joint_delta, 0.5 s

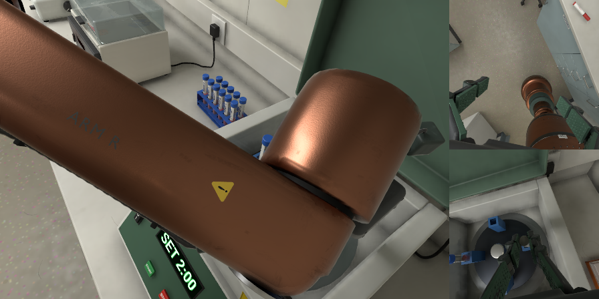R joints 119 20 118 115 102 58 -73, 504 -682 255, 38 -37 -85, -70 -72 0, 19. L joints 135 83 -111 84 -58 104 -156, 485 348 434, 0 0 -100, 0 -100 0, 138. Torso joints 435. Camera 264 -524 608, 66 7 -75, 18 -98 6

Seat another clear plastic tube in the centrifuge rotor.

R497499504501507498497517 L500500500500500500500500
